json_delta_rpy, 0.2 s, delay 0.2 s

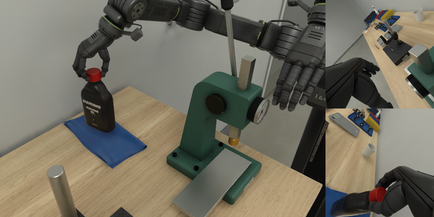R 577 -518 1121, 2 -9 -100, 92 -39 5, 30, tips 12 18 104, 18 59 105, 3 63 105, -11 57 103, -23 57 92. L 470 -67 1217, 0 0 -100, -100 0 0, 81, tips 13 10 103, 18 -89 104, 3 -90 105, -11 -90 102, -24 -88 86. Camera 964 60 1513, -60 -53 -60, -66 75 0

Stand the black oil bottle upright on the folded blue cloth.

{"right": {"position": {"x": 0.2, "y": 0.1, "z": -8.7}, "grip": 0.19}}
